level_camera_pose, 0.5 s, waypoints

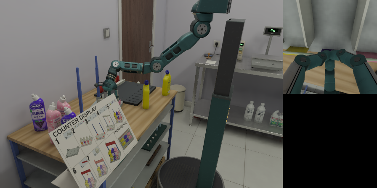R -184 628 1256, 7 99 -12, 63 5 77, 0, tips 0 -6 153, 6 3 152, -7 4 151. Base. Camera 718, 1 41 91, 100 -2 0
R454657564507599488563505577000t500500500i500500500m500500500 B500500500

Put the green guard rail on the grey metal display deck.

R454657564507599488563505577016t500487500i510506501m491505502
